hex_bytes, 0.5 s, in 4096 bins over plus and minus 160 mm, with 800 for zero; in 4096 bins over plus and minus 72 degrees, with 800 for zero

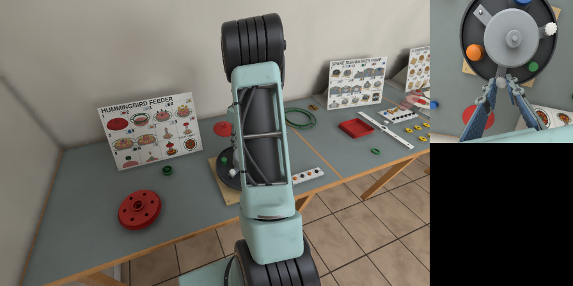R 98 589 601, -1 100 -1, -67 -1 -74, 23. Base. Camera 727, 0 71 70, 100 0 0

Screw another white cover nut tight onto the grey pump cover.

8227F08657F98017F5FF7800800800
